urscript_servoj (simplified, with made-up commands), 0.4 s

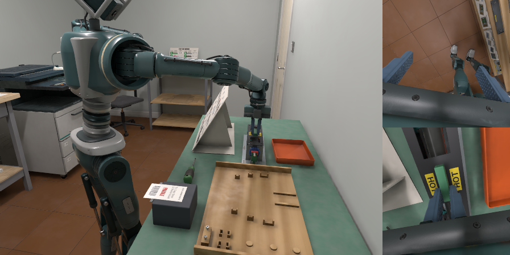R joints 85 41 -106 60 -83 72 -21, 566 -354 93, -2 -1 -100, 63 -78 -1, 13. L joints -31 114 31 121 107 -79 42, 367 327 270, 0 0 -100, 0 -100 0, 110. Torso joints 510. Base. Camera -343 -1042 532, 58 73 -35, 78 -62 -1
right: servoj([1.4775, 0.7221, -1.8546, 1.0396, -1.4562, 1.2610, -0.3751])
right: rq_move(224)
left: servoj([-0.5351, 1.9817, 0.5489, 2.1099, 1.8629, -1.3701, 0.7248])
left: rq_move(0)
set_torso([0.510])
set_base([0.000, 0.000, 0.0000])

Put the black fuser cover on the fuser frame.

right: servoj([1.5037, 0.7282, -1.8523, 1.0545, -1.4579, 1.2930, -0.3754])
right: rq_move(255)
